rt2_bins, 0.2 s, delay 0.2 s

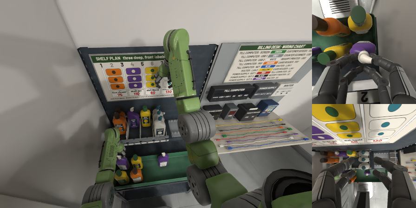R 648 -114 1386, 40 6 -91, 0 -100 -6, 45, tips 18 -30 147, 18 30 146, -18 30 147, -18 -30 147. L 500 229 871, -7 1 -100, 15 99 0, 21, tips 18 18 146, 18 -19 146, -18 -6 146, -18 4 147. Base. Camera 121 -8 1695, 75 -8 -65, -11 -99 0

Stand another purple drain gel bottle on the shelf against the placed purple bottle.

0 128 128 128 128 128 128 165 128 128 128 128 128 128 128 128 128 128 128 128 129 118 171 130 132 110 246 128 127 127 128 131 126 128 130 126 128 126 126 128 128 128
